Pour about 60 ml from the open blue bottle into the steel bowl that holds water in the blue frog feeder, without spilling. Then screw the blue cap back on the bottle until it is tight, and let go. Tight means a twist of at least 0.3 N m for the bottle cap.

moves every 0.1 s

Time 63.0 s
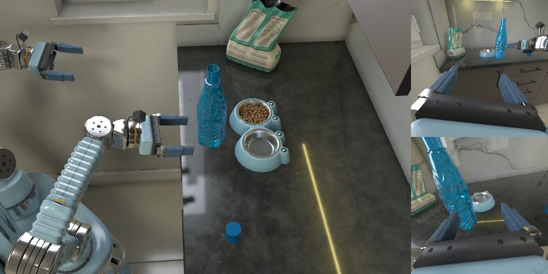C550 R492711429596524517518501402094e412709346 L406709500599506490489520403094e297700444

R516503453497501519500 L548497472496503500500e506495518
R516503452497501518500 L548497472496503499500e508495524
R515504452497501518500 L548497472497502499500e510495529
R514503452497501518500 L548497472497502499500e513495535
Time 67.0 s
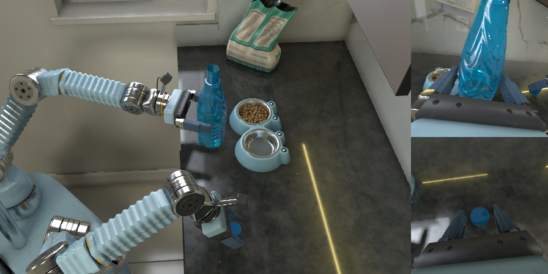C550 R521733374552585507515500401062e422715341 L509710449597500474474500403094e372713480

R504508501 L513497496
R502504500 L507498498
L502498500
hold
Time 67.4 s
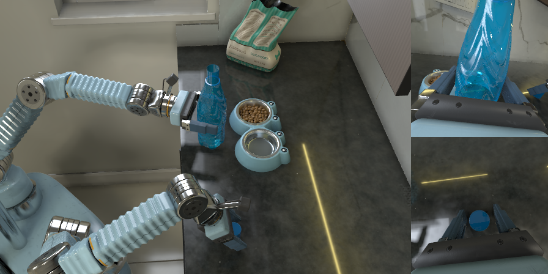C550 R522736374552585507515500401062e423716341 L512710448597500474474500403094e377716480

L499498500
R499498500
R499498500500500500460 L499498500500500500460
R499498500500500500460 L498498500500500500460
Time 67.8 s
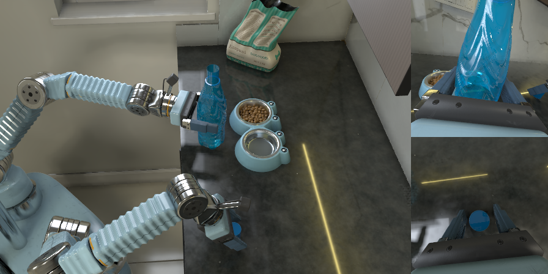C550 R522736374552585507515500401055e423715341 L512710448597500474474500403081e377716480

R499498500500500500460 L498498500500500500460
R499498500500500499460 L499499500500500500490
R498498500500500499463 L499499500500500500490
L498499500500500500490
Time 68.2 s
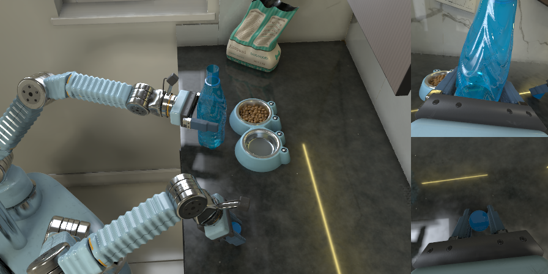C550 R522736374553585507515500401037e423716341 L512710449597500474474500403081e377716480

R499498500 L498498500
R498494500 L499495499
R497489500 L498490500
R492483499 L495481500
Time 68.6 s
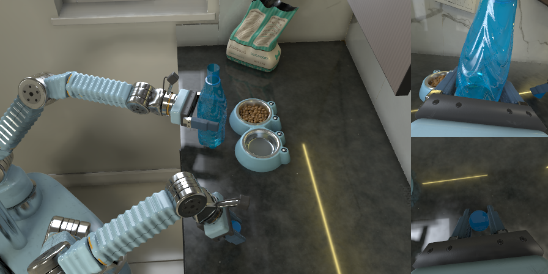C550 R522734374553585507514500401037e423715341 L512709448597501474474500403081e377717480

R486479498 L492476501
R486480498 L492477501
R489485499 L493482501
R493492500 L496489501
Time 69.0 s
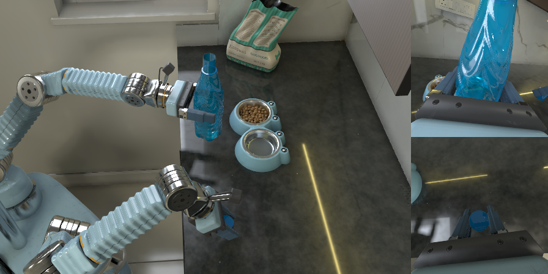C550 R517726373553585507515500401037e421715341 L510700449597501474474500403081e376716481

hold
R499498500
hold
L497498500
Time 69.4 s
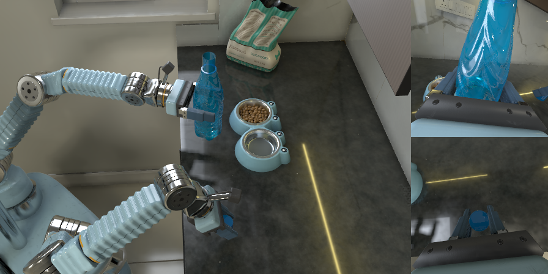C550 R517726373553585507515500401037e421714341 L510700449597500474474500403081e376716481

L491498500500501499500
L483499500500503500500
L469499500500504500500
R497498501 L457501501500506500500
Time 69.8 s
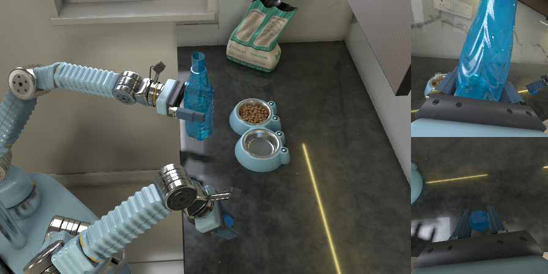C550 R517726373553585507515500401037e421714341 L501701449596500470470500404081e370713485

R493497506500497500500 L448501500500507500500
R488497514500494500500 L446502500501508500500
R480496526500489500500 L446503499501508500500
R472495537501485500500e500507491 L448506500501508500500
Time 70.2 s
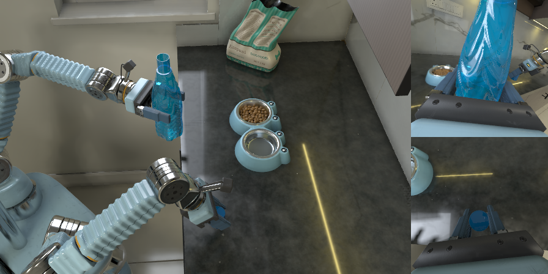C550 R511725381551585513526499403037e420715340 L479703449592500461461500408081e351709497

R466494543501482500500e502508492 L452514501500508500500
R464495546500480500500e503506495 L458524503500508500500
R464495547500480501500e505503498 L471535505500507499500
R463494548500480501500 L483544507501506499500
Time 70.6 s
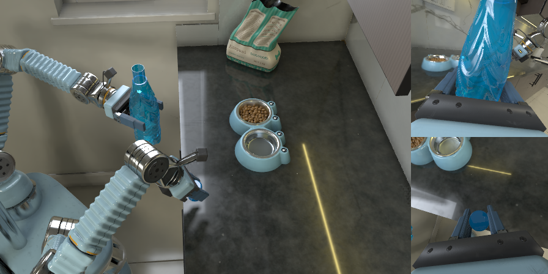C550 R496724400546585527551499414037e421718338 L464715451588500452452500412081e339713509

R463495547501480501500 L491549506500505500500e504522526
R463495547501480500500 L493550507500504500500e507524525
R463494547500479500500 L494549507500504500500e508524523
R462494547500479500500 L494549507500504500500
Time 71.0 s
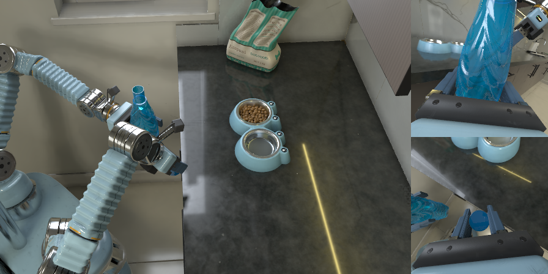C550 R481722420536585538574499433037e424717340 L462737454585500447447500415081e341721519

R462495547501480501500 L494549507500504501500
R462494546501480501500 L494549507501504501500
R462494547500480500500 L495548507500504500500
R462494546500480500500 L495543507500503500500e509536521
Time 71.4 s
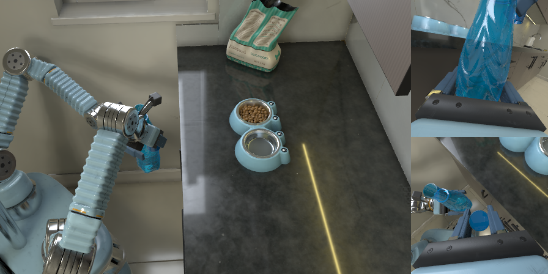C550 R465721439524585547590499456037e428713346 L460758457582500443443500418081e345733528

R463495545501480501500 L496533505500503501500e506531517
R466495541501482501500 L497519503e503519510
R474495531501486500500 L498509501
R483496520501491500500
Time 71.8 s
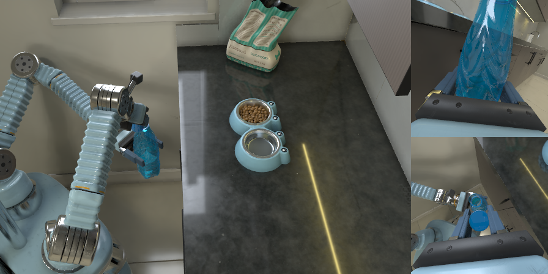C550 R453719454512585551597500478037e430709355 L459766458581500441441500419081e346742533

R491497509
hold
hold
R499499500
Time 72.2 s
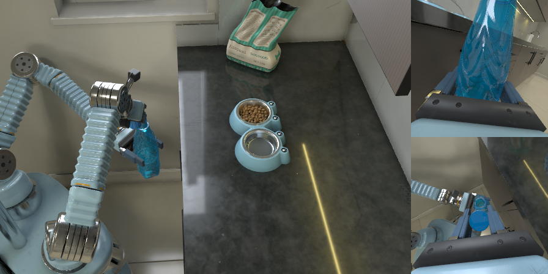C550 R452719455511585552598500480037e430708357 L459766458581501441441500419081e346742533

hold
hold
hold
hold
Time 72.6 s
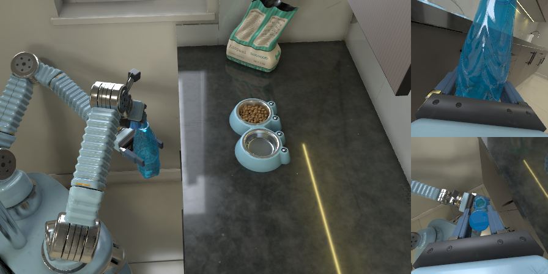C550 R452719455511585552598500479037e430708357 L459766458581501441441500419081e346742533

hold
hold
hold
L499498499
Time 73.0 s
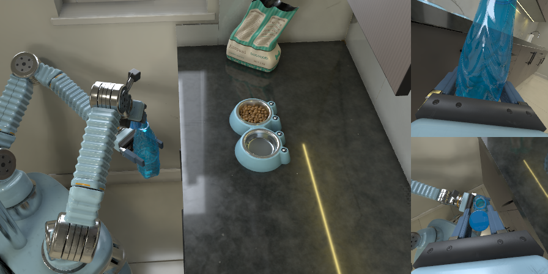C550 R452719455511585552598500479037e430708357 L459766458581501441441500419081e346742533

hold
hold
hold
R501498509507500498500
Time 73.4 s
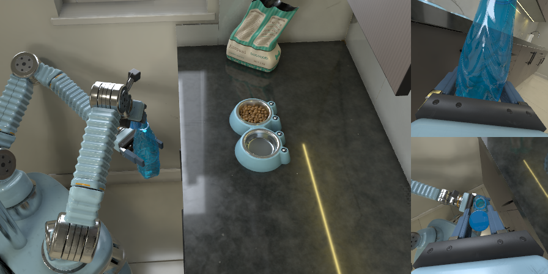C550 R452719456511584553598500479037e430708357 L459766458581501441441500419081e347742533

R504497517514500496500
R504498518517500495500
R503500515517500496500
R501502510512500497500 L499498500500500499500
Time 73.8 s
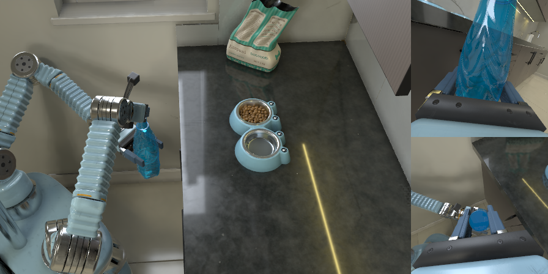C550 R454720463515570570598499479037e431712351 L459766458581501441441500419081e346742533

R501503507506500499500
R500501506
R500500506
R499500505494500501500
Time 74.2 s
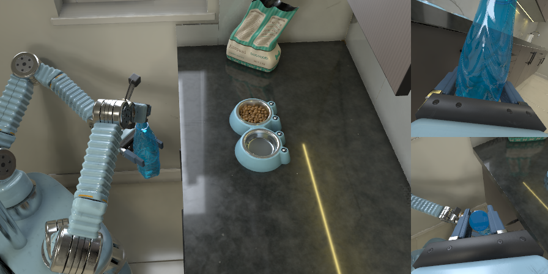C550 R454721465515568572598500479037e431712350 L459767458581500441441500419081e347742533

R500502504488500502500
R500503504485500503500
R499504502485500503500 L499497499
R498504500488500502500
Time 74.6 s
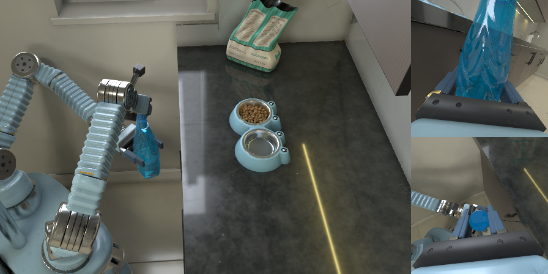C550 R454722467512581558598500480037e430706361 L459767458581500441441500419081e347742533

R499503499492500502500
R499502499
R499501500499500500500
R499501499
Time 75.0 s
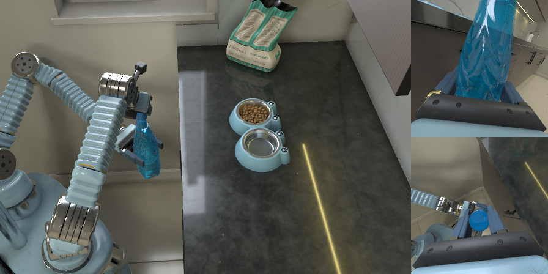C550 R454723466511585551598500480037e429704365 L459767458581500441441501419081e347742533

hold
R499500500
R499494500
R499488497
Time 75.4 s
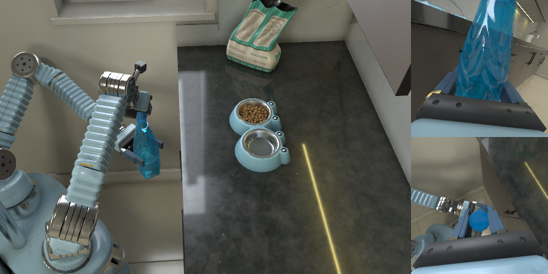C550 R454722466511585551598500480037e429704365 L459766458581500441441500419081e347742533

R496487485
R493491472
R493495472
R495497480
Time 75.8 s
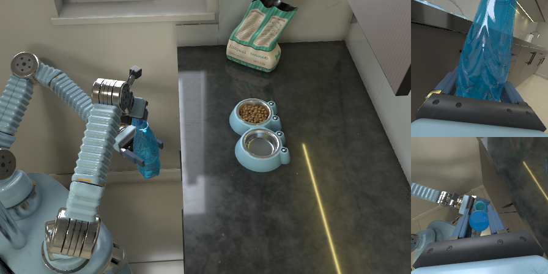C550 R452719457511585552598500480037e430707359 L459766458581500441441500419081e347742533

R496499490
hold
hold
hold
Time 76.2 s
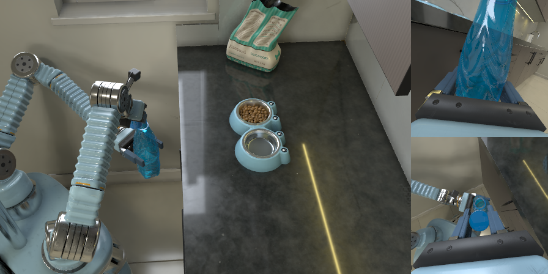C550 R452719455511585552598500480037e430708357 L459766458581500441441500419081e347742533

hold
hold
hold
hold
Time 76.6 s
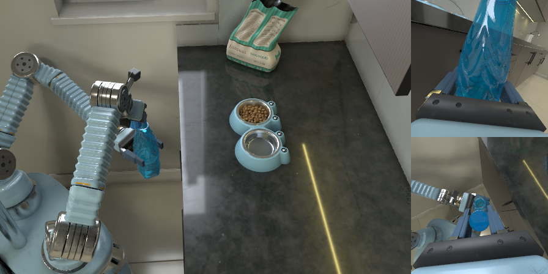C550 R452719455511585552598500480037e430708357 L459766458581500441441500419081e347742533

hold
R501498508507500498500
R502498516515500497500
R503500518518500496500e507514482
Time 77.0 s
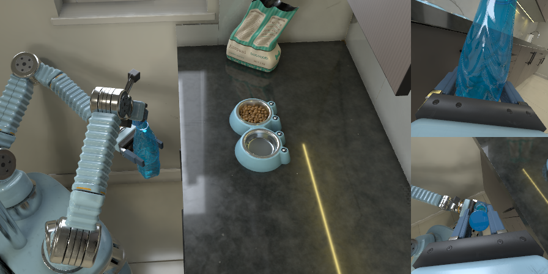C550 R453719460513577562598500480037e431709354 L459766458581500441441500419081e347742533

R502501515518500496500
R501502511512500497500
R500502507506500498500
R500501506
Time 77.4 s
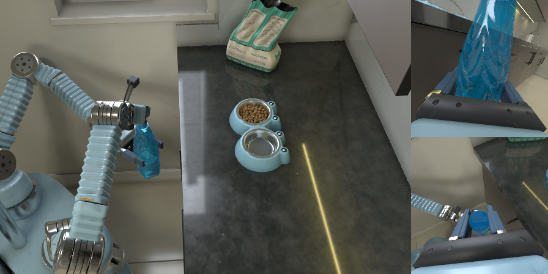C550 R454721464516567572598499480037e432713349 L459766458581500441441500419081e347742532

R500500506500500500500
R500500505494500502500
R499502504488500503500
R499503504485500503500 L499498500
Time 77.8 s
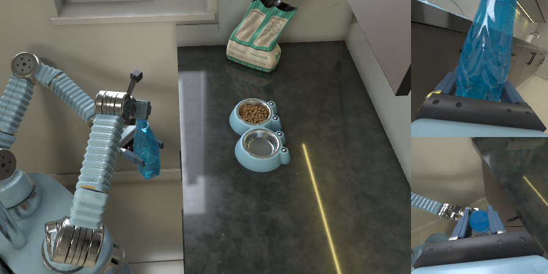C550 R454722466513576564598500480037e432710355 L459766458581500441441500419081e347742533

R500504502485500503500
R499504500488500502500
R499502499492500501500
R499500499
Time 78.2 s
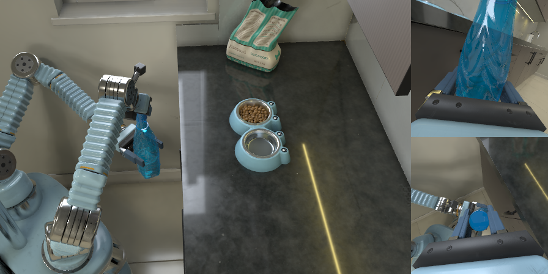C550 R454724466511584553598499480037e430705364 L459766458581500441441500419081e347742533

hold
R499499499
hold
R498499499
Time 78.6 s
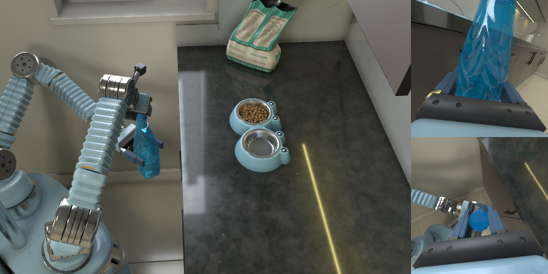C550 R454724466511585552598499480037e430705364 L459766458581500441441500419081e347742533

R498503499
R499508499
R499511500
R499511500
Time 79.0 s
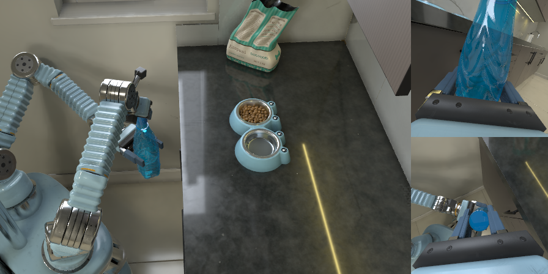C550 R454728466511585552598499480037e430706363 L459766458581500441441500419081e347742533

R499509499
R499506499
R499503500
R499501500
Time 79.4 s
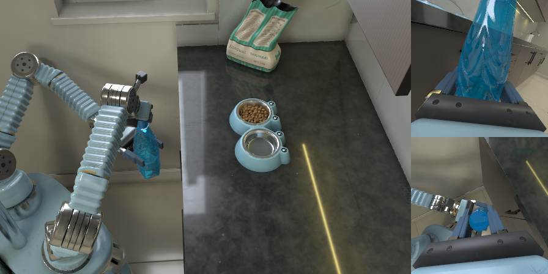C550 R454731466511585552598499480037e430706362 L459766458581500441441500419081e347742533

hold
hold
hold
R498498500500500500520
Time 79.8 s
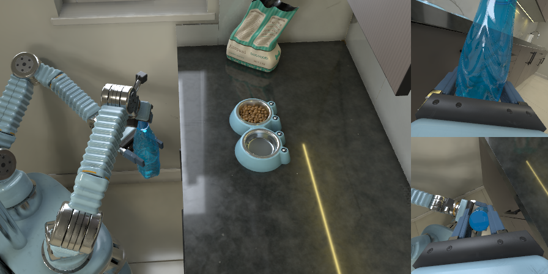C550 R454731466511585552598499480039e430706362 L459766458581500441441500419081e347742533

hold
hold
hold
R499499498494500501500
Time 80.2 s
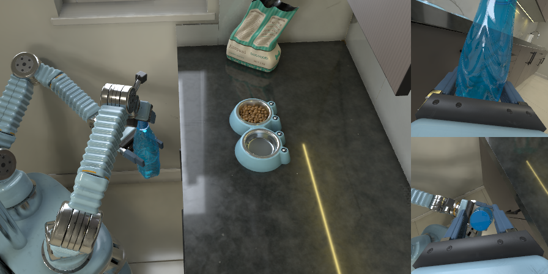C550 R454731466511585551598499480057e430706362 L459766458581500441441500419081e347742533

R499499496485500503500
R498499495478500505500
R497499494475500506500
R497498494477500505500
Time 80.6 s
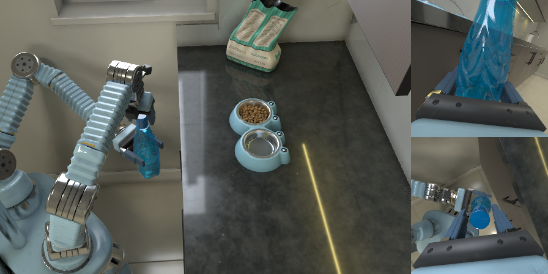C550 R454731464504597523598500480057e427700377 L459766458581500441441500419081e347742533

R497497495480500504500
R498498495483500504500e497495536
R499499496486498503500e501498528
R500499497492493501500e503500515
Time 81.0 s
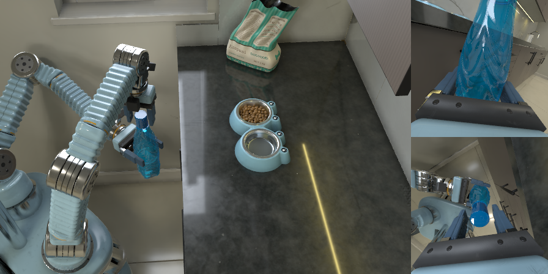C550 R453731462500600501598500483057e425698391 L459766458581500441441500419081e347742533

R498498499498483500500
R499498500500470500500
R499499500500458500500
R499499500500450500500
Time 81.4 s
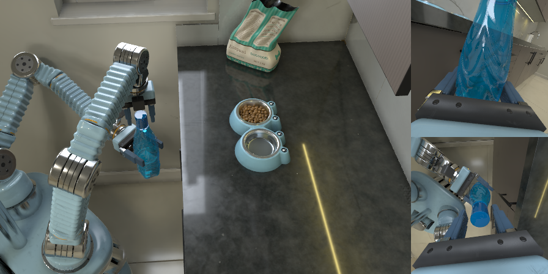C550 R453731462500600500595500530057e425698392 L459766458581500441441500419081e347742533

R499498499500446500500
R499498499500446500500
R499499499500449500500
R499499499500457500500
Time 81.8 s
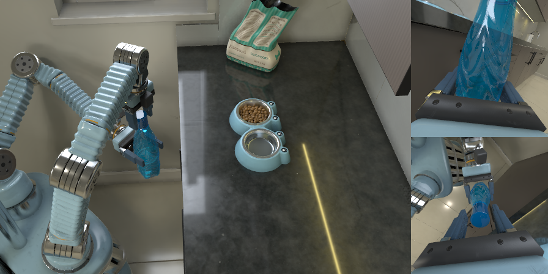C550 R453731462500600500549500587057e426698392 L459766458581500441441500419081e347742533

R499498500500470500500
R499498500500486500500
hold
hold
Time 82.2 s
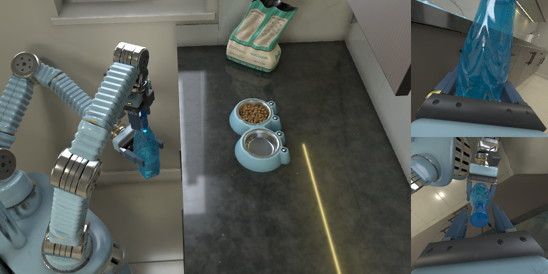C550 R453730462500600500531500595057e426698392 L459766458581500441441500419081e347742533

R499499499501500500460
R499499499501500500460
R499498499500500499460
R499498500500501499463
